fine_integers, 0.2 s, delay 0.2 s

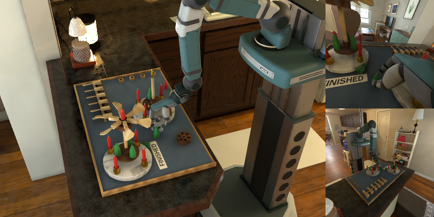R 532 -28 970, 33 38 -87, 75 -66 0, 7, tips 15 31 124, 15 62 126, 6 44 74. Base. Camera 955 994 2008, -31 -70 -65, -91 41 -1
53170,-2795,96956,-25890,-11725,-6891,731,1490,3054,12442,1526,6190,12576,641,4381,7402,0,0,0

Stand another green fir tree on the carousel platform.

53165,-2875,96909,-25898,-11723,-6893,0,1592,3546,12365,1678,5419,12416,636,4375,7406,-3,0,-4
